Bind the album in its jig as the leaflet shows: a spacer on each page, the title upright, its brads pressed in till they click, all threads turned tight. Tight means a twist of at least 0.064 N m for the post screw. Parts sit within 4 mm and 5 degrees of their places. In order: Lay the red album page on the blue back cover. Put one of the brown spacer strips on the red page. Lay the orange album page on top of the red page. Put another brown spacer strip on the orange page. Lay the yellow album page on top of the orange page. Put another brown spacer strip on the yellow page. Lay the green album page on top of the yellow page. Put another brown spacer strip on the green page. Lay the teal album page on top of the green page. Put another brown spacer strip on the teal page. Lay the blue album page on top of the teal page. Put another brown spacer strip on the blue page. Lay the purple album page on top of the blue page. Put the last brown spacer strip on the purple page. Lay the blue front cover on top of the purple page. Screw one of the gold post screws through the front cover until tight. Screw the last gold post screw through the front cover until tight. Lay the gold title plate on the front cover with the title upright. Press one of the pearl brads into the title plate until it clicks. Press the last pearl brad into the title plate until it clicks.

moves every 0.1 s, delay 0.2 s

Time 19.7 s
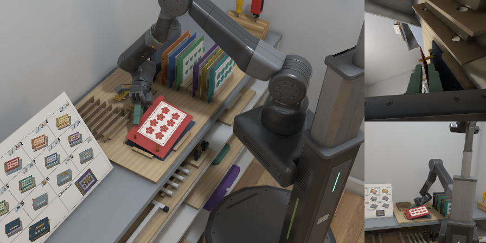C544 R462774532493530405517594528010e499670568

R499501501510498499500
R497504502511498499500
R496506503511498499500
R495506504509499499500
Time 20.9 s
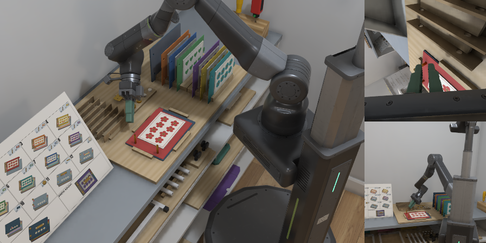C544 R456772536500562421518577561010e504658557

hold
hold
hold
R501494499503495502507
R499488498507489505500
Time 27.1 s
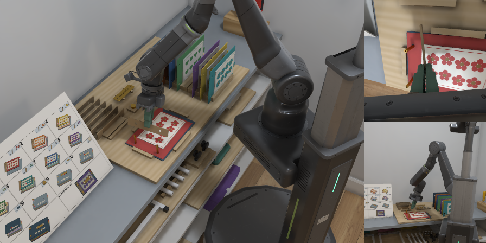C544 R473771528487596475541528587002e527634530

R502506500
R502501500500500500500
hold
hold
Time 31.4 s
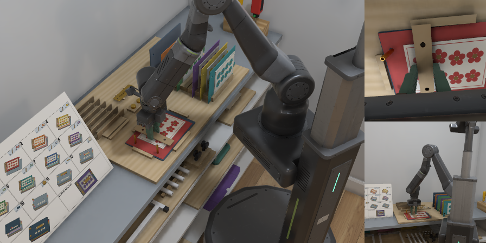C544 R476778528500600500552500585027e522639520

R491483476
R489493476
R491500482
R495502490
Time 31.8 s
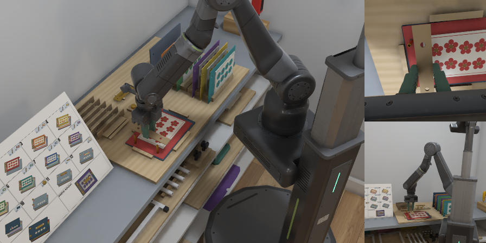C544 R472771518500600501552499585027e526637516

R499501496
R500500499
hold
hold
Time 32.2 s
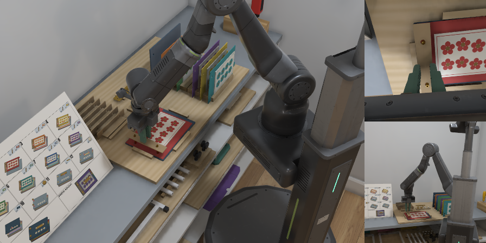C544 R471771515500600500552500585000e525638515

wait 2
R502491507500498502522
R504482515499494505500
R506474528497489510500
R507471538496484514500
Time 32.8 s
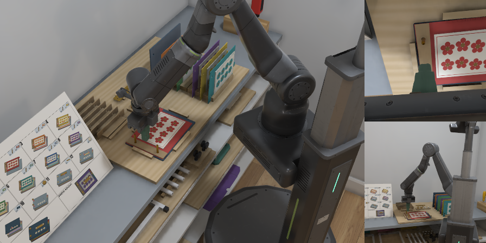C544 R471769517498600500550501586000e528635517

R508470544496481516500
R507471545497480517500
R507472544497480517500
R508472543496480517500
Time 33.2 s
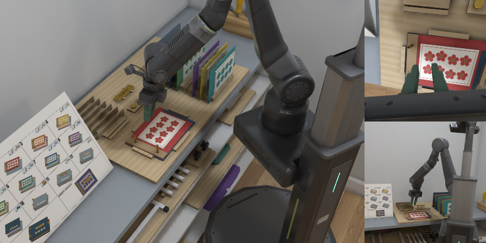C544 R474757533478597491526514595022e544625530

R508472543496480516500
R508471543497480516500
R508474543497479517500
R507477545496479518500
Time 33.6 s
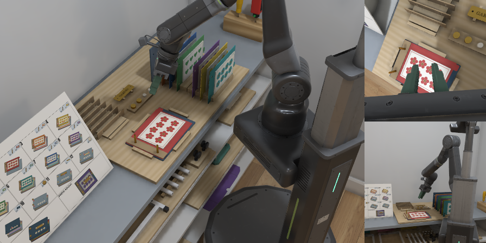C544 R477745552459588476493523597022e556621542

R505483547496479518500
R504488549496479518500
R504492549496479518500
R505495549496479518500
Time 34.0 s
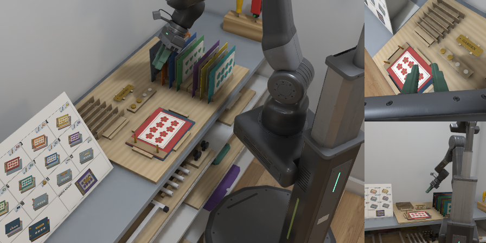C544 R479736572448574457458522588022e555624557

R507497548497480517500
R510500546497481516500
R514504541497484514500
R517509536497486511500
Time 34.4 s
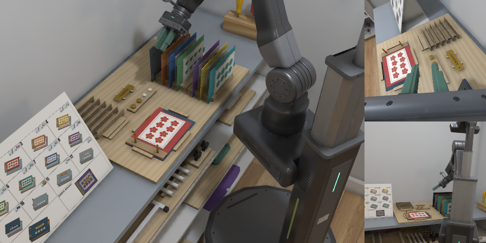C544 R482734594447557437429511570022e548634579

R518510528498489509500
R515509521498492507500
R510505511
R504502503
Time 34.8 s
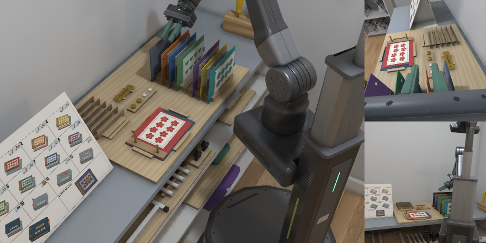C544 R488737609452546425416501554022e546644594

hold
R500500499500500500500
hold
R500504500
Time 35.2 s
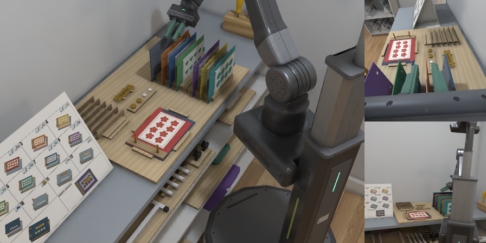C544 R490738611453545424415500553022e546645595

R500509499
R500515499
R501519499
R501518499
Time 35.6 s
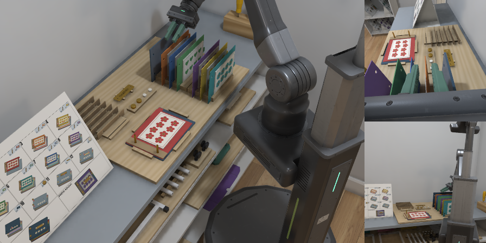C544 R490740611453544424415500553022e545646596

R501513499
R500506499
hold
R501500500
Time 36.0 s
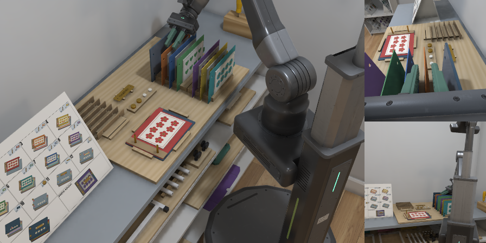C544 R490748611453544424415500553022e543650599

R501500500500500500478
hold
hold
hold
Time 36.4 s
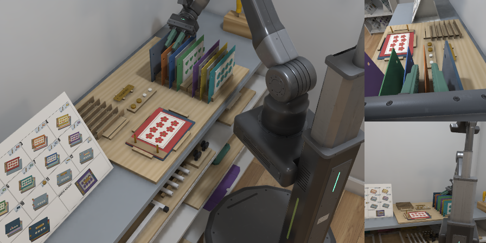C544 R490748611453544424415500553022e543651600

hold
R501499499
hold
hold
hold
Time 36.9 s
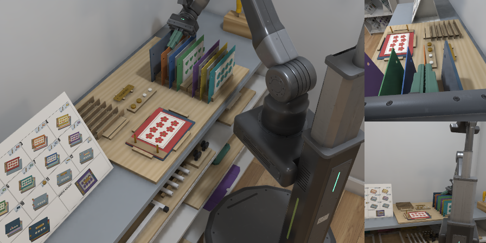C544 R490748611453544424415500553001e543651599

hold
R501498498
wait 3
R500490499
R500478498
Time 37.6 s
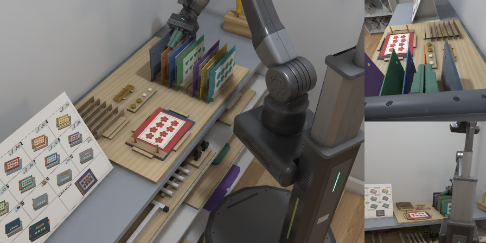C544 R490748611453545424415500553001e543650599

R500463496
R499451495
R497443493
R495443491499500498500
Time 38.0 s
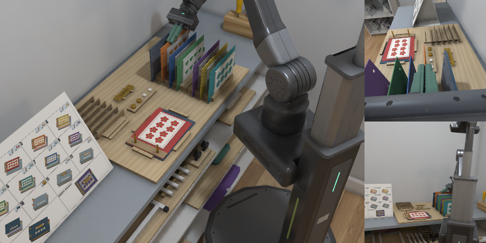C544 R489737610453544424415500553001e547643592

R493450484497500494500
R491459476495501489500
R489471467492502484500
R487482460490503479500
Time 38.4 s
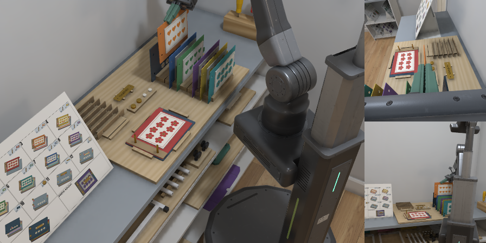C544 R487714604456546423416507553001e551633580

R484493454489503478500
R482500451489502478500
R480509449489502478500
R479516448490503479500
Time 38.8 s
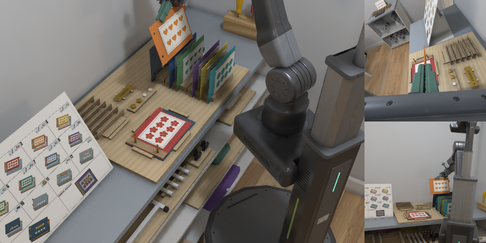C544 R480708586466546418425540553001e548630571

R479521448490503480500
R481525450490502480500
R482532454491502480500
R484538458491503481500
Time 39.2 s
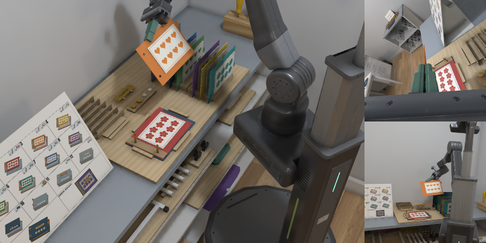C544 R471716564478542412445569547001e538633566

R486541461491503481500
R488542464491503480500
R491545468490503480500
R495547473490503480500
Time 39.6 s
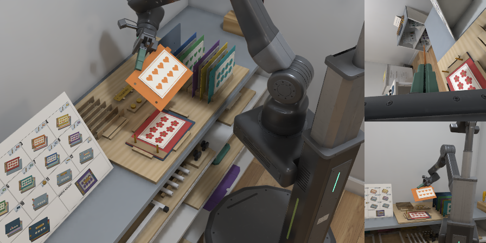C544 R464732546486535407470588537001e522643565

R497548479491502480500
R499547483492502481500
R501542488493502486500
R502535494495502491500
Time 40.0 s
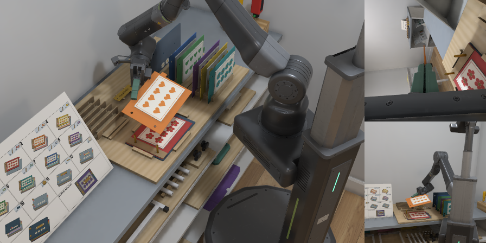C544 R461753535492525403500597525001e506660567

R502525499498501496500
R503517501
R503508501
R501502501
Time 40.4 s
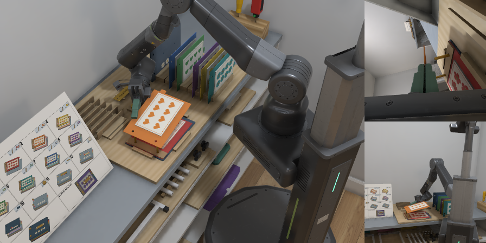C544 R461767533493520402512598519001e500671570

hold
hold
R502500500
R503501500
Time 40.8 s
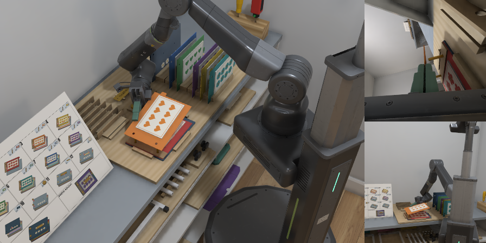C544 R461769533493520402512597519001e499671570

R503503500
R502504500
R501504500
R501503499
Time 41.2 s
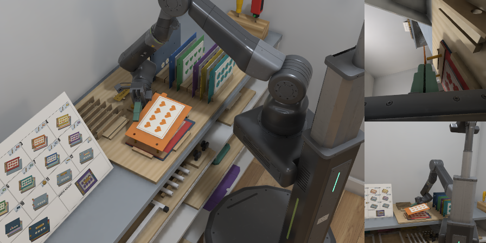C544 R462770533493520402512597519001e499672570

R501502499
hold
hold
hold
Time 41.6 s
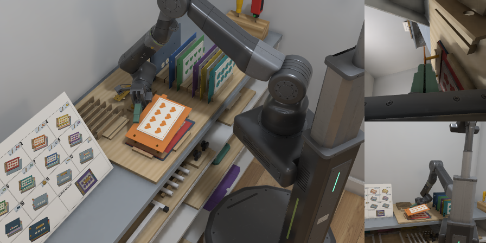C544 R462771533493520402512597519001e498673570

R501500500502500499500
R501501499503500498500
R501502499504500497500
R501503499505501497500
R501503499504501497500
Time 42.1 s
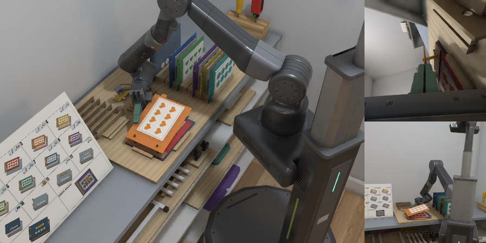C544 R462772533493524403514596523001e499672569

R501502499503500498510
R501501499502500499509
hold
hold
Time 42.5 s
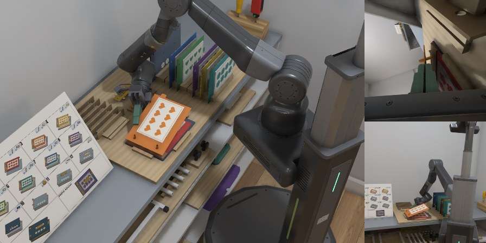C544 R462773533494529404517595527011e499671568

R502499500501500500500
R501499500503499500500
R500500500506499500500
R499500501508499499500
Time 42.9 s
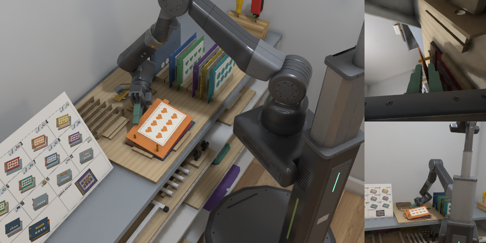C544 R462774533494531405517594529010e499670568

R499502501510498498500
R497504502511498499500
R496506503511499499500
R495506503510499499500
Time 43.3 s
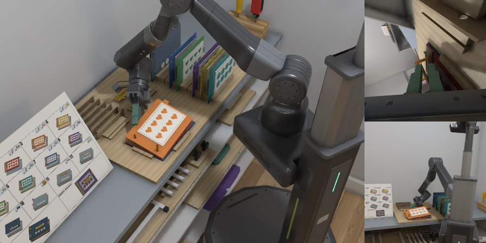C544 R461774534497542409518590541011e500667565

R494503504508499499500
R493498505506499500500
R493493504506499500500
R495488502507499499500
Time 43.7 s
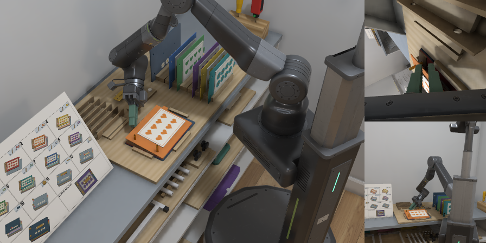C544 R457776536499554416518583553010e501664561

R497485501507499499500
R499489501505499500500
R501496500
hold
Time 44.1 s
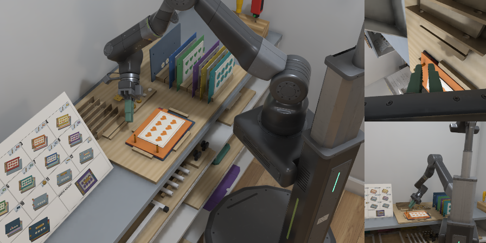C544 R455772537500562421518577561010e504659558

hold
R500494499504495502507
R498488498508490505500
R496484498511485508500
R494484499513481509500
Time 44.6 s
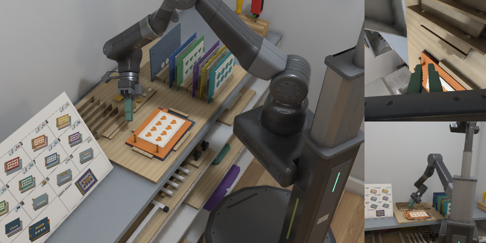C544 R455770536503565424513575565010e505656555

R492489501514479510500
R491496502515479510500
R490501504515480510500
R489503505515480510500
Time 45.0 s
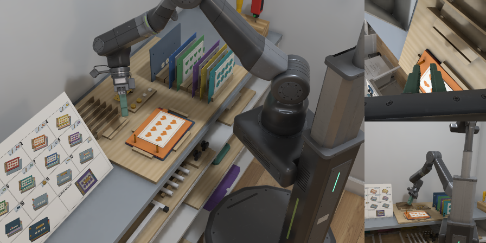C544 R452765536512579440483561577017e507652546

R488503505515479510500
R488503505515479510500
R488503505515480510500
R488503506514480510500
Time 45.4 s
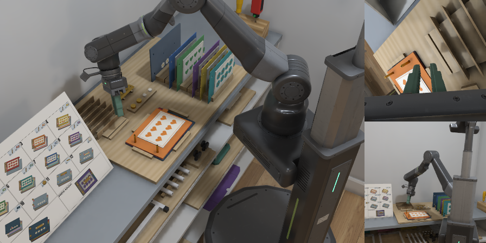C544 R446766539515592464451539578017e506652539

R488505506514479511500
R489506506515480510500
R492507504513483509500
R495507503509487507500
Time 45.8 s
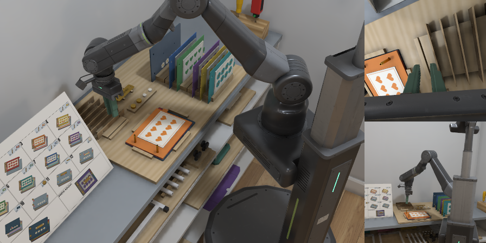C544 R441769541507599488424513564017e507651532

R498504502505493504500
hold
hold
hold
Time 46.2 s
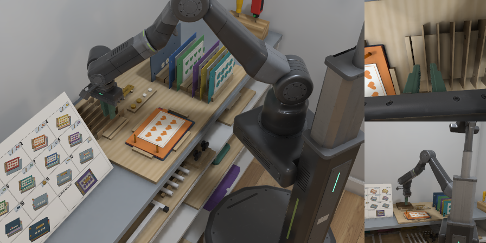C544 R438771542500600500415501552017e507651530

hold
R502500501
hold
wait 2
R501504500
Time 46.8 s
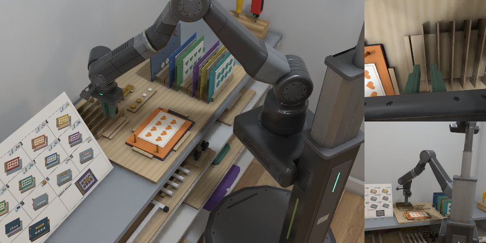C544 R439771543500600500415500552017e507651530

R501510500
R501515500
R501517500
R501515500
R502509500
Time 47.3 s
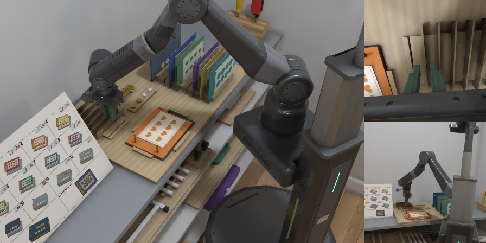C544 R438776543500600500415500552017e504654529

R502504500
hold
hold
R500499500500500500483
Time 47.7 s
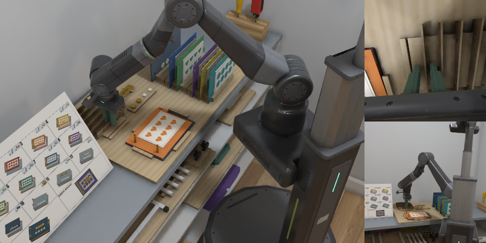C544 R439780543500600500415500552017e503656529

hold
hold
hold
hold
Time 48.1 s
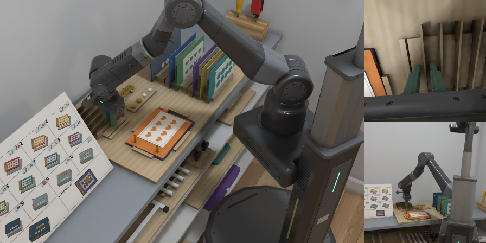C544 R438780543500600500415500552016e503656529

hold
hold
hold
R502490500500501500500
R505480500499503500500
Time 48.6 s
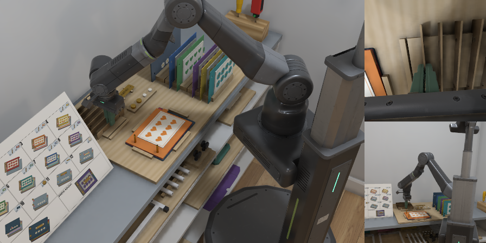C544 R438780543500600500415500552002e503656529

R511473499498510500500
R516472497497516499500
R520478494496522499500
R522487492495525499500
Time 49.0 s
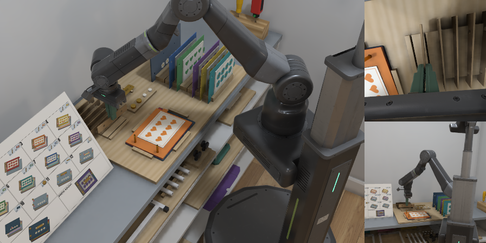C544 R442770542501600497423502564002e509649530

R524494490494527498500
R524497489494527498500
R523498489494527499500
R523499489494528499500
